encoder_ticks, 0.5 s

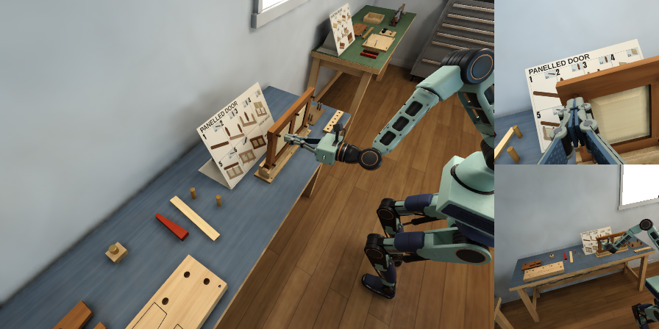R joints -11 43 39 106 47 -69 134, 666 314 244, 98 -1 -19, -1 -100 1, 0. Torso joints 308. Base. Camera 426 953 835, 37 -56 -74, -83 -56 1
1921,2536,2494,3259,2580,1262,3575,0,308,0,0,2048

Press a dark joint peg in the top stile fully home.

1932,2549,2492,3220,2581,1302,3556,0,308,0,0,2048
